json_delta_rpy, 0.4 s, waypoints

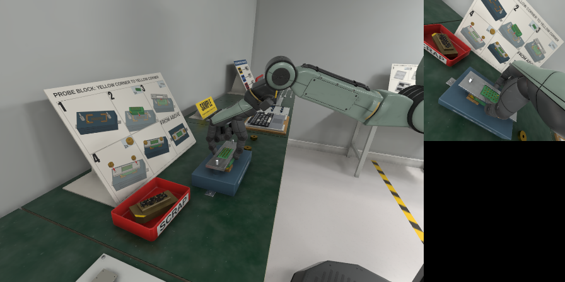R 517 235 72, -1 -1 -100, 96 29 -1, 29, tips 20 23 148, 19 88 150, 8 54 76, -13 51 67. Camera 206 703 353, 56 -72 -40, -78 -62 3

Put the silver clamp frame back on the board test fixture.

{"arm": {"position": {"x": -0.3, "y": 0.0, "z": -1.4}, "grip": 0.24, "thumb": {"thumb_x": -0.1, "thumb_y": 0.7, "thumb_z": 0.0}, "index": {"index_x": 0.0, "index_y": -0.7, "index_z": 0.1}, "middle": {"middle_x": 0.0, "middle_y": 0.0, "middle_z": -0.1}, "ring": {"ring_x": 0.0, "ring_y": 0.0, "ring_z": -0.1}}}
